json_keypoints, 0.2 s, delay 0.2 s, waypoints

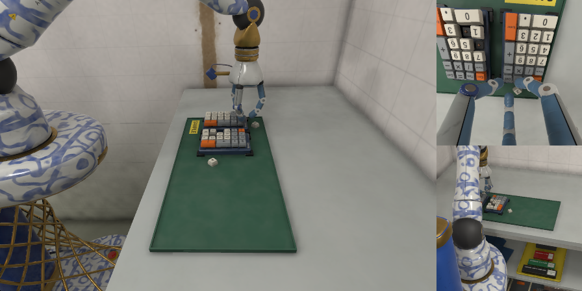R 601 155 60, -1 -2 -100, 45 90 -2, 24, tips 0 -20 147, 17 10 146, -17 10 147. Base. Camera 554 -497 372, -4 84 -54, 100 3 -3
{"arm": {"points": [602.1, 156.8, 179.5, 590.9, 135.2, 60.0, 610.4, 174.3, 59.1], "thumb": [0.0, -20.0, 146.7], "index": [17.3, 9.9, 146.4], "middle": [-17.2, 9.6, 146.5]}, "base": [0.0, 0.0, 0.000]}

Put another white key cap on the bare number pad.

{"arm": {"points": [630.2, 175.4, 173.0, 618.6, 154.6, 53.4, 640.7, 192.8, 52.7], "thumb": [0.0, -20.1, 146.8], "index": [17.6, 10.2, 146.2], "middle": [-17.6, 9.6, 146.4]}, "base": [0.2, 0.0, -0.001]}
